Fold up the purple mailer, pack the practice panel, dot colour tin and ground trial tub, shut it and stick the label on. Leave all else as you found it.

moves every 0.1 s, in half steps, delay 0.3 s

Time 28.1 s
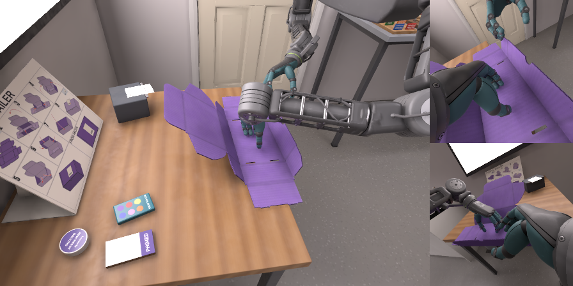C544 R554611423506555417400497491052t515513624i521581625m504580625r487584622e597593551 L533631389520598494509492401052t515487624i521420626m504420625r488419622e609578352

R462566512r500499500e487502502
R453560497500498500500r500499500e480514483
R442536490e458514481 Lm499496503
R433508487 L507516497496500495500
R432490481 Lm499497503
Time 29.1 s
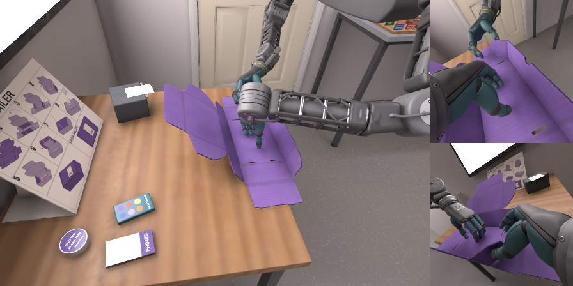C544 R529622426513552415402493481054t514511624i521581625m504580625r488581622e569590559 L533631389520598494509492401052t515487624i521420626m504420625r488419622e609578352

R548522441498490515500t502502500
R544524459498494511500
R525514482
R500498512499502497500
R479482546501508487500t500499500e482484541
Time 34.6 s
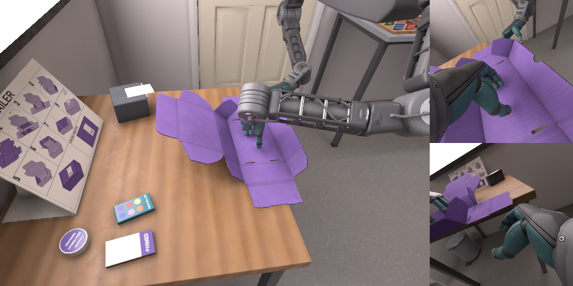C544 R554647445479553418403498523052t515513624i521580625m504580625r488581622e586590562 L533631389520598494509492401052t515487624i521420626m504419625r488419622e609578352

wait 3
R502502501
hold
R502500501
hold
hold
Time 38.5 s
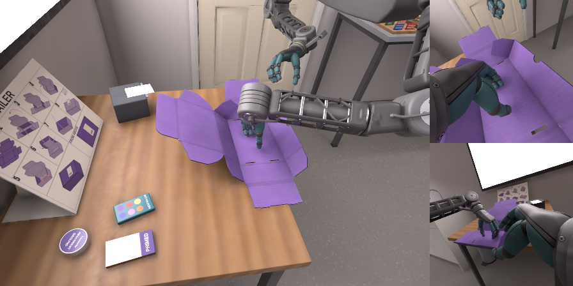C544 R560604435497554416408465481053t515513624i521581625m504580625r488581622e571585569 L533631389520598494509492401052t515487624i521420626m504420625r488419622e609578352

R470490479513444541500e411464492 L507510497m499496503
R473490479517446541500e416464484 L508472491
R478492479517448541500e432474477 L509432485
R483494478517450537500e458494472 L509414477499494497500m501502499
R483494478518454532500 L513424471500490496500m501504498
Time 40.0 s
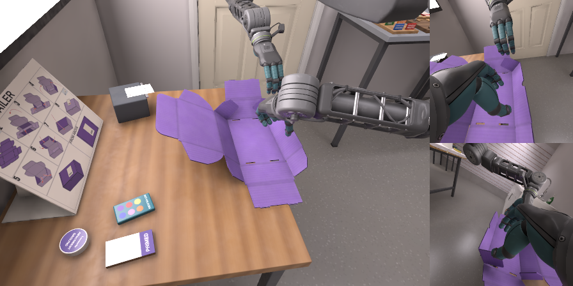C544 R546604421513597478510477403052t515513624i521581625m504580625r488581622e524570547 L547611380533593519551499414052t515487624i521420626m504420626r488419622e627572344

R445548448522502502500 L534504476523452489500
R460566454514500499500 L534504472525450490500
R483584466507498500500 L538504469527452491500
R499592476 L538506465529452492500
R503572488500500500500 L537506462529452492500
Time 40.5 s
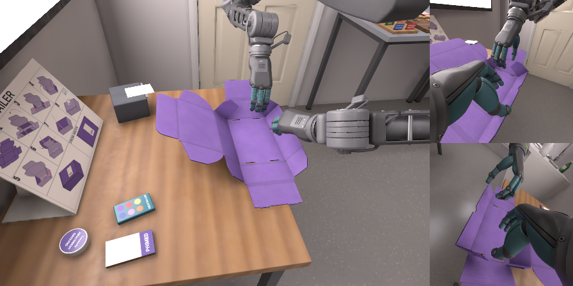C544 R534613410500600510497510401052t515513624i521581625m504580625r488581622e520571520 L557611375527581552584506447052t515487624i521420626m504420626r488419622e649567344

R500540496 L539506460529454494500
R500524500 L539506456530454497500
R500522500 L539508456532456498500
R501520503 L528506470522470499500
R500520507i499503501m500502501 L512502488
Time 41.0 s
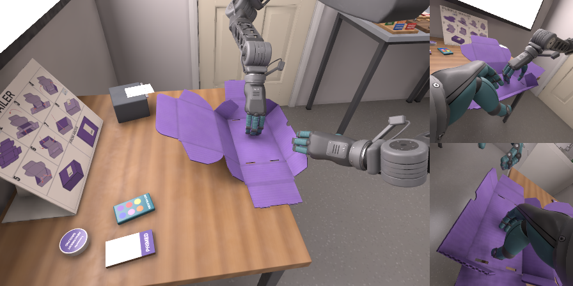C544 R533631405501599512497512401052t515513624i521580625m504580625r488581622e525575513 L566612366502562579599508492052t515487624i521420626m504420626r488419622e668567355

Ri499505501m500503501 L501500498
hold
Ri499507501m500505501
Rm500505502
Ri499508502
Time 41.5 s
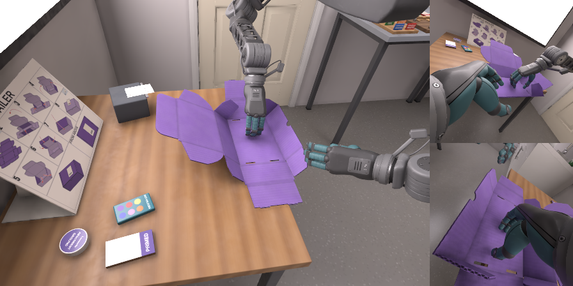C544 R533631404501600509497509400049t515513624i521576624m504578624r488581622e525576514 L570612361487551585599508511052t515487624i521420626m504420626r488419622e675569365

Ri499509502m501506502 L501500503
hold
Ri499510501
Ri499511500m500505501
Ri499512500m500505501
L494508499
Ri499512500m500505501 L475534494
Ri499513500 L460554492
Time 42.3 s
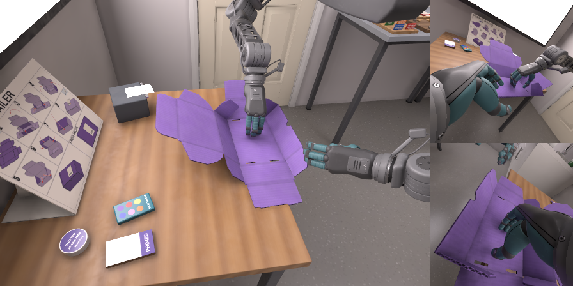C544 R533631404501600509498509400051t515513624i521577626m504580625r488581622e525576514 L570612361487551585599508510052t515487624i521420626m504420626r488419622e675569365

L454560491
Ri499514500m500505502 L450552490
L439532488
Ri500514500 L429508489
Ri500514500 L426488494
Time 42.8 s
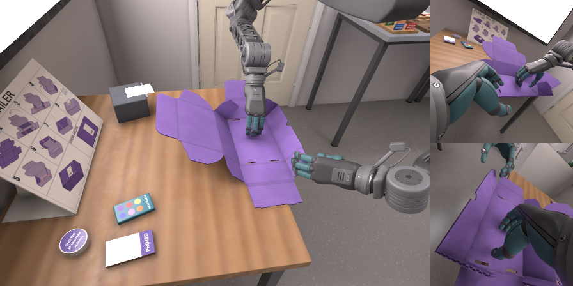C544 R533631404501600509498509400051t515513624i521578625m504581625r488581622e525576514 L563622360487551585599508510052t515487624i521420626m504420626r488419622e666575363

Ri500514500 L428480507
Ri500514500m499505502 L436480531e467506489
Ri500514500 L455486554500502504500t501497500
Ri500514500 L483494569497508512500
L508506578497510517500t502496500
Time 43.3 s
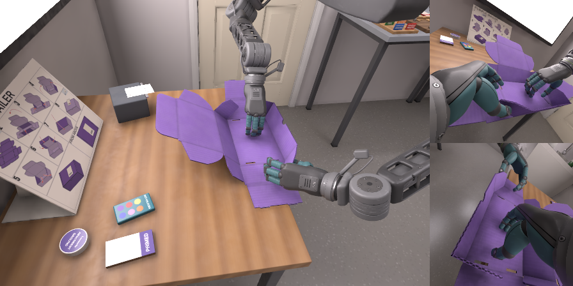C544 R533631404500600509498509400052t515513624i521580625m505580625r488581622e525576514 L542624360488551585599508510055t514489624i521420626m504420626r488419622e649580358

L529522574498508518500
L534526556499506513500
L521514527
L505498491499500497500
Ri501512500m499504501 L495480450501492487500t500501501
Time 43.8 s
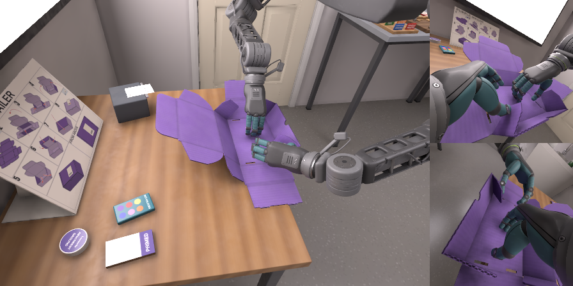C544 R533631404501600509498509400053t515513624i521581625m504581625r488581622e525576514 L542625378487551585598520503050t515485624i521420626m504420626r488419622e653585367

L489472423503488480500t500502501
Ri501511500 L481476413504490482500
L470488416503492488500t500501500
L460502419
Ri501511500 L454512422
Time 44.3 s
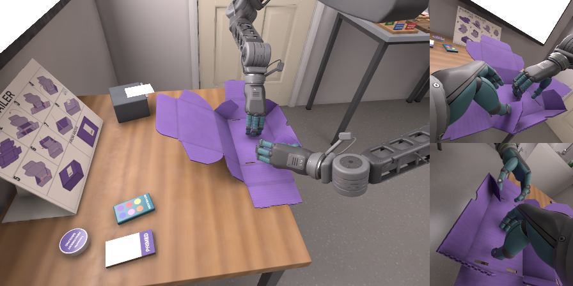C544 R533631404501600509498509400053t515513624i521582625m504581625r488581622e525576514 L542623371487552585599513507051t516485625i521420626m504420626r488419622e653582362

L451514423
Ri501510500 L447514430
L437512445
Ri500510500m498503501 L432510473
L443512517e447498503
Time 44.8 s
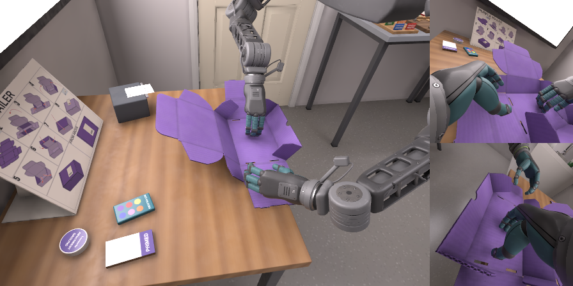C544 R533631404501600509497509400053t515513624i521582626m504581625r488581622e525576514 L531624349487551585599507510052t515486625i521420626m504420626r488419622e635581354

Ri500510500 L469512551
Rm499503501 L508504559
L543494548
Ri500509500m500503501 L573482531
L577476531
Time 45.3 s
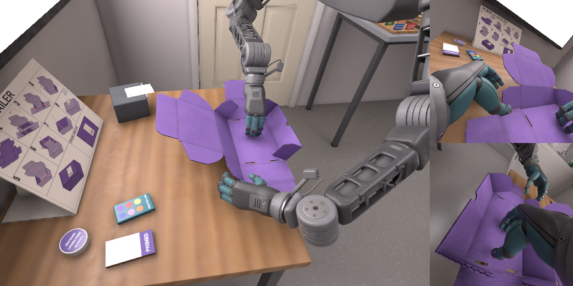C544 R533631404501600509498509400053t515513624i521581625m503581625r488581622e525576514 L516627347488552585599507510052t515486625i521420626m504420626r488419622e618581354

Ri500509500 L564474549
L537478570i501503499
L505488583e533500511
L477500582i502503499
Ri500509500m501503501 L453516569i501501500
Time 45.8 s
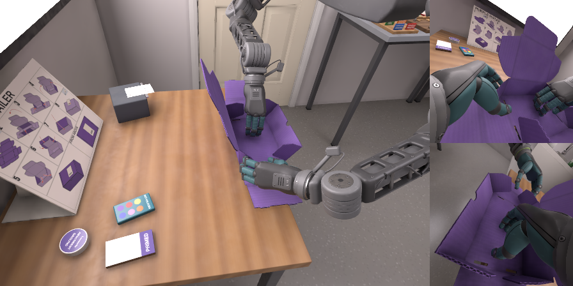C544 R533631404501600509498509400053t515513624i521581625m503580625r488581622e525576514 L531622359487552584599507511053t515486625i520418626m504420626r488419622e641581356

L450520551
L470512526i499499501
L501502498
L530490467i499499500
Ri499508501m500502502 L543484445r499499500
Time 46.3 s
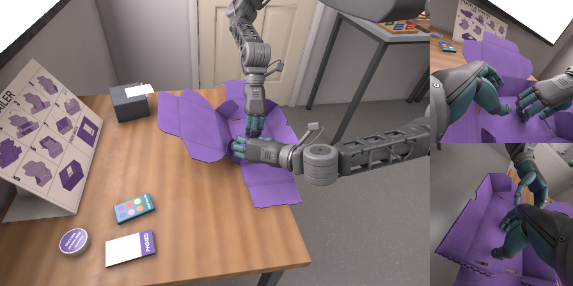C544 R533631404501600509497509400053t515513624i522581625m504581625r488581622e525576514 L525623378487551585599507511051t516486625i522421625m504420626r488420621e640585360

L541486434
Ri498507501 L534488429
L524490426
Rm501503501 L516484439508500498500
L507460474525498497500
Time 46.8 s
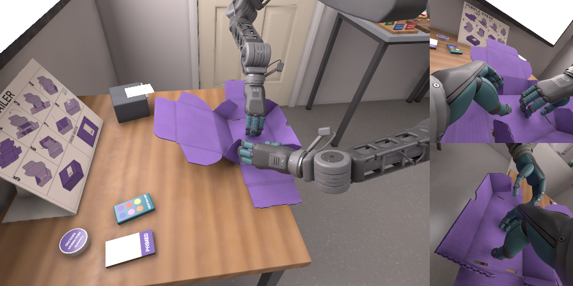C544 R533631404501600509497509400052t515513624i521580626m504580626r488581622e525576514 L531621369487552585599507511051t516486625i521420625m504420626r487419621e644582358

L503440507539494494500
Ri499509500 L497438528544496494500
L485450543538498495500e500506507
Ri499509499 L468474563524498496500
L467494564
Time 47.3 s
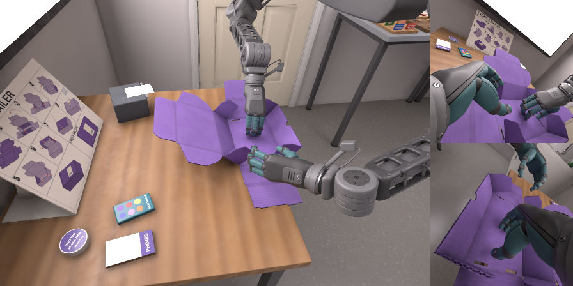C544 R533631404501600509498509400052t515513624i521580626m504580626r488581622e525576514 L534611358486537592599503514051t516486625i521420625m504420626r487419621e644580355

L481502538503500499500
Rm500503501 L496502510
Ri499506500
hold
Ri500506501
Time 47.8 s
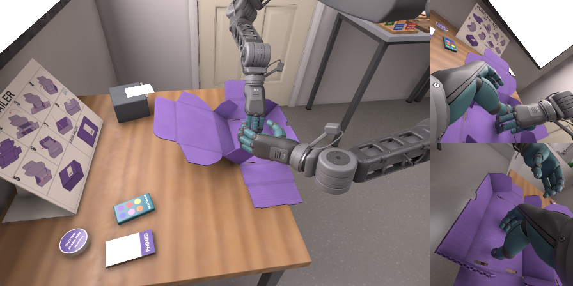C544 R533631404500600509497509400054t515513624i521582625m504581625r488581622e525576514 L528604372486519597599497515051t516486625i521420625m504420626r487419621e642583358

hold
Ri500505501 L503502499
R502520508
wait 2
Ri500504501 Lt499501500i500498501
Lt499510500i500487499m500493499r500498500
Lt498526497i500475495m500480497r500486499
Ri501504500 Lt499539490i500459485m500463490r500474496
Lt499538485i500462483m500463488r501463489
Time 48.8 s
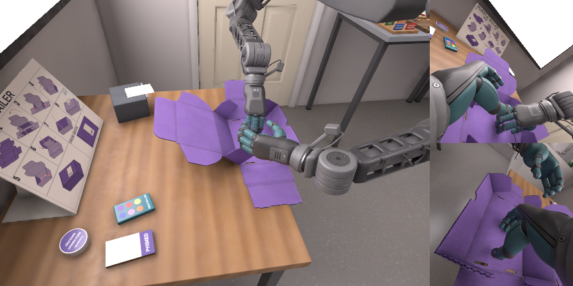C544 R533631404501600509497509400053t515513624i521582626m504581625r488581622e525576514 L528604371486520597599497515052t515487625i521419626m504420626r487419621e642583358

Ri501503500m499502501 Lt501526484m501470486r501466486
Rm499502501 Lt501512490
Lt501505494m500492494r500489493
Lr500495496
L502504501t500495505i500511509m500510509r500510508
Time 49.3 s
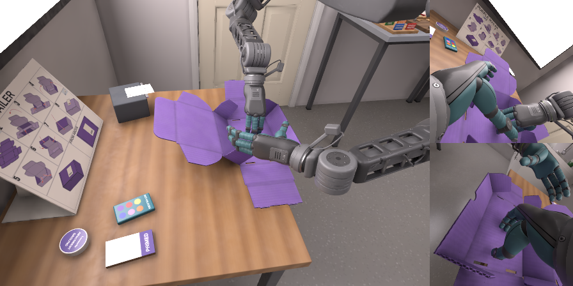C544 R533631404501600509497509400053t515513624i521581625m505581625r488581622e525576514 L528604371486520597599497515096t514531612i521373609m504378614r488382613e642583358

L501508503t500489509i500513510m500512510
Ri501503500 L499510502t500489509i500512510m500512510r500511509
Ri501502500 L499510502t500491506i500506504m500506504
L499512502t500498501i500503501m500501500
Ri501502501m498502501 L499512502t500506496m500501500
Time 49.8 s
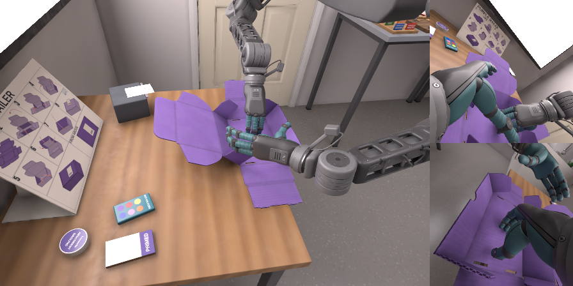C544 R533631404500600509497509400053t515513624i521581625m504580625r488581622e525576514 L528605371486520597599497515096t515531611i521378614m504377615r488379612e642583358

L499512502t500503498
L499512502t500499500m500501501
L501516503499500502500
L501526503t500496502
L508530502t500492504i500504502m500503501
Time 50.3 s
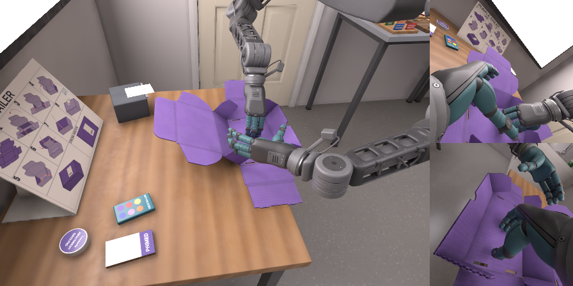C544 R533631404500600509497509400053t515513624i521581625m504580625r488581622e525576514 L527607371486520597599497515096t515528614i521385618m504383619r488383616e641584359

Rm500503500 L526520504t500501500i500499500m500501500
L541510506t500499501
Ri501502500 L546508509t500502499m500498499
Rm501502501 L548510510m500499500r497502501
Rm501501501 L547516512r496503501
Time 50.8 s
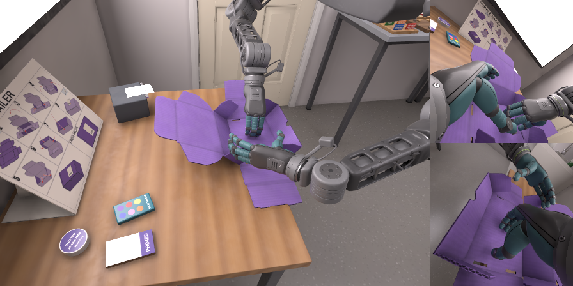C544 R532631404501600509497509400053t515513624i521581626m503580625r488581622e525576514 L529613372485520597599498515096t515520618i521387619m504385620r489382615e641585361

Ri500502501 L540518511
L525514509r495503502
Ri499502501 Lr494503502
Rm501501501 Lr493502501
Lr492501501
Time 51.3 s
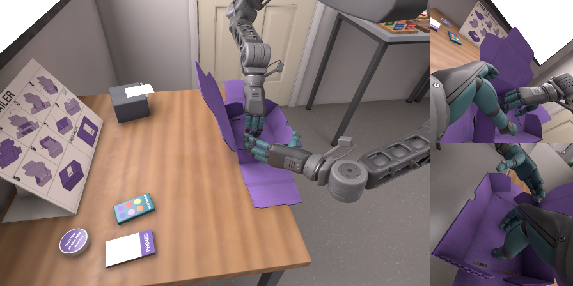C544 R532631404500600509497509400053t515513624i522580625m504581625r488581622e525576514 L539614373485521597599500515096t515522617i521384618m505384620r493383615e650584364

Rm501500501 Lr492500501
Lr491500501
R509506512i499503500 L502510504r490500500
R518468513e488486497 L500514504r490500500
R529430511 L499516506r489499500
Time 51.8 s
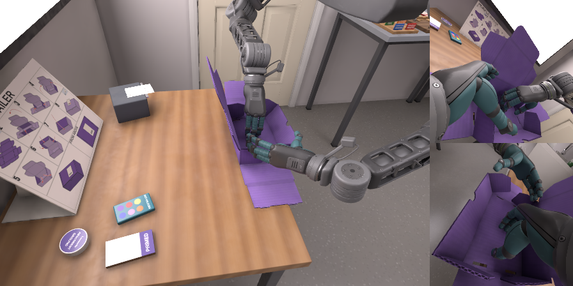C544 R532631404500600509497509400052t515513624i521580626m504581625r488581622e525576514 L540614373485520597599500515096t515522617i521384618m505384620r492384616e651584365

R531408503502500501500i500499500m499499499
R543424498497500501500i500498500 Lr486498500
R567458490488498500500 Lr488498499
R587488481484498499500 Lr487498499
R593506475481498500500 Lr486498499
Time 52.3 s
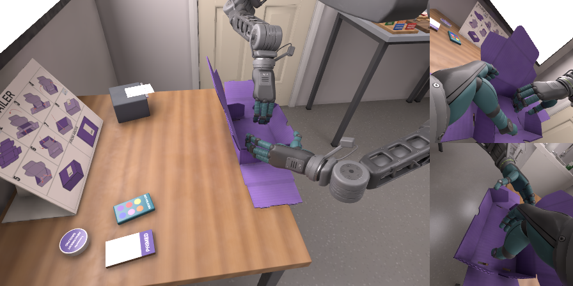C544 R539616405500599511497511401053t515513624i520582626m504580626r488581622e523573513 L540614374485521597599502515096t515522617i521384618m505384620r492385616e650585365

R594514473478496501500
R591518474478496501500 Lr485498499
R578526480481498500500
R541550490 Lr484497499
R506558499e512510507 Lr484498499
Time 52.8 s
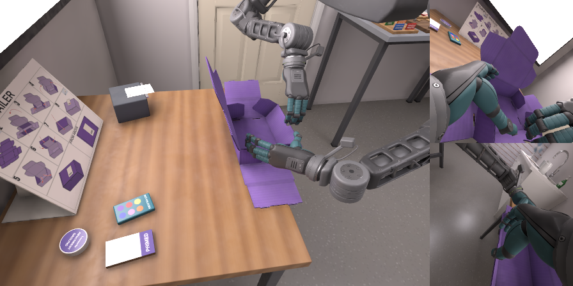C544 R562615398500600494500494400053t515513624i520581626m504580625r488581622e530579510 L540614374485521597599502515096t515522617i521384618m505384620r492384616e650585365

R481532500 Lr483498499
R468504499 Lr483499499
R466490498 Lr482499499
R466490498 Lr482500499
R463494499 Lr481500499
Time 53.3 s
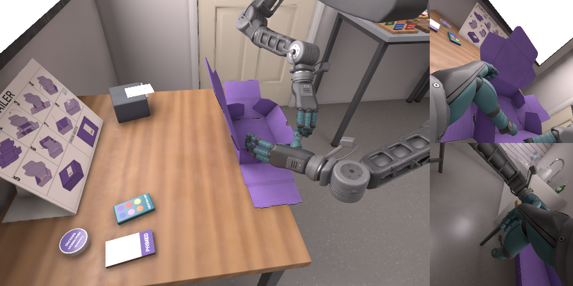C544 R568624395500599488500488401053t515513624i520581626m504580625r488581622e536584510 L540614374484521597599502515096t515522617i521384618m504384620r491383615e650585365

R468498499 L501520506503502495500
R483500501r499500500 L504528509502506508500r481500499
L508538514500508519500r481501499
L507542516499508525500r481502500
R506502518499504497500 L505538515502508520500
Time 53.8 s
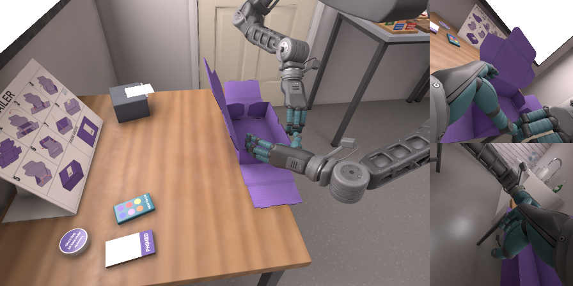C544 R559622394499599487500487401053t515513624i520581626m504580625r488581621e532581511 L540615373485521596599509514096t515522617i521384618m504384620r489382615e649586367

R521498550496516491500 L501528510504504505500r481505502
R527498578491528485500r499500500 Lr482507503
R520504585488538481500 Lt501500500r483509503
R506508581485544479500 L504518505r483511504
R500508577482544480500r501500500e565518608 Lr483511504
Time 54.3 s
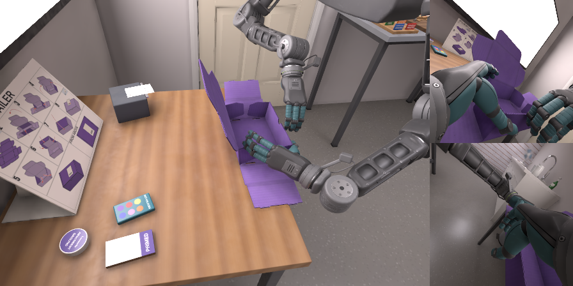C544 R562621401503599485492485401053t515513624i520581626m504580625r487581621e534583516 L540619375484520597595531509096t515522617i521384618m504384620r487377613e644590372

R498510576482544480500 Lt500499501r484511504
R497510578480544479500
R497510578479544480500 Lr484510503
R495510577477544481500 Lr484509502
R495510577475544483500 Lt502498501
